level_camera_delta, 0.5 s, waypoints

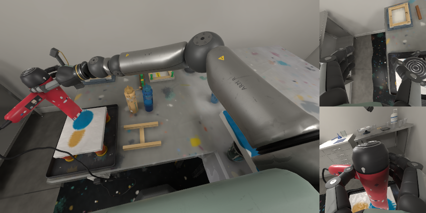R -444 314 371, -97 21 -12, -9 15 98, 71, tips 0 -46 145, 23 42 146, 0 43 146, -23 43 147. L -579 180 373, -33 76 56, 94 33 9, 89, tips 0 54 145, 23 -52 147, 0 -52 147, -23 -53 147. Base. Camera 646, 0 78 63, 100 0 0

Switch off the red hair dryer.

R508499501499500500485t500533494i500480497m500481497r500483498 L500500500500500500501t500500500i500500500m500500500r500500500 B500500500
